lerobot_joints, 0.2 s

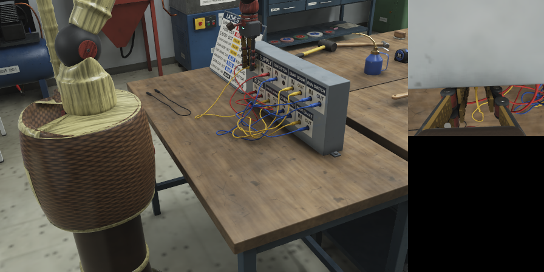R joints -18 34 24 70 0 52 19, 691 218 189, 0 0 -100, -1 -100 0, 25. Torso joints 353. Base. Camera -38 -1174 716, 30 83 -47, 92 -38 -7
{"j1.pos": -18.2, "j2.pos": 34.1, "j3.pos": 23.9, "j4.pos": 70.1, "j5.pos": 0.1, "j6.pos": 51.6, "j7.pos": 18.7, "grip.pos": 19, "t1.pos": 353.1, "forward.pos": 0.0, "left.pos": 0.0, "turn_left.pos": 0.0}

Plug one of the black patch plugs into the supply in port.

{"j1.pos": -18.6, "j2.pos": 30.5, "j3.pos": 24.3, "j4.pos": 72.9, "j5.pos": 0.0, "j6.pos": 52.0, "j7.pos": 18.6, "grip.pos": 19, "t1.pos": 353.1, "forward.pos": 0.0, "left.pos": 0.0, "turn_left.pos": 0.0}
